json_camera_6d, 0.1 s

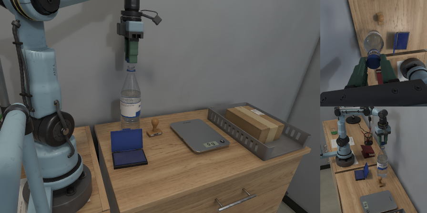R -103 -171 700, -8 91 41, 45 40 -80, 31. Camera 450, 8 -91 -42
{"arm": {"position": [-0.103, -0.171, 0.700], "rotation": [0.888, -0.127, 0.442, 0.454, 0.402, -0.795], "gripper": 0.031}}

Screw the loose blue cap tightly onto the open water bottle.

{"arm": {"position": [-0.103, -0.168, 0.701], "rotation": [0.888, -0.127, 0.442, 0.453, 0.402, -0.796], "gripper": 0.000}}
